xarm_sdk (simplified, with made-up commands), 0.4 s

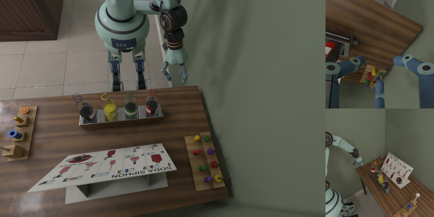R 428 240 194, 31 18 -93, 9 97 22, 59, tips 0 -38 147, 32 19 146, -32 19 146. Base. Camera 876 44 811, -43 15 -89, 14 99 10
arm.set_servo_cartesian([427.7, 240.4, 193.8, 166.8, 16.3, 171.1])
arm.set_gripper_position(351)
arm.move_thumb(0.0, -37.8, 146.6)
arm.move_index(32.2, 18.7, 146.3)
arm.move_middle(-32.0, 18.6, 146.1)
base.move(0.0, 0.0, 0.0)

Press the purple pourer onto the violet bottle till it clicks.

arm.set_servo_cartesian([427.7, 277.6, 176.5, 168.7, 17.0, 176.5])
arm.set_gripper_position(354)
arm.move_thumb(0.0, -37.8, 146.7)
arm.move_index(32.5, 19.0, 146.4)
arm.move_middle(-32.4, 18.7, 146.2)
base.move(-0.1, 0.0, 0.0)
